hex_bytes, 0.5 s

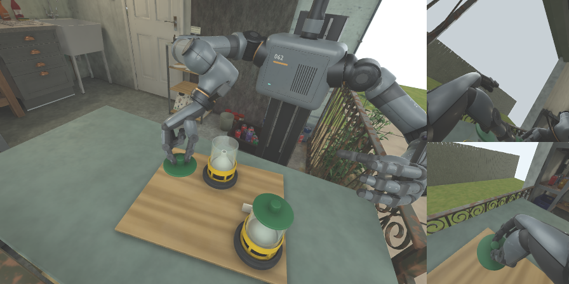R -51 318 356, 11 89 -43, -99 7 -11, 4, tips 16 32 123, 25 62 125, 6 44 64, -13 42 57. L 282 214 259, -95 1 31, 29 39 87, 96, tips 17 13 122, 29 -106 124, 6 -107 125, -18 -107 121. Camera 1286, 6 60 80, 100 -9 0

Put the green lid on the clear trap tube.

5AB35E55A81C8067DEFFF8168057F780080080080080D7FC7FD8147F0800800800800800800000800800800800800800800800800800800800
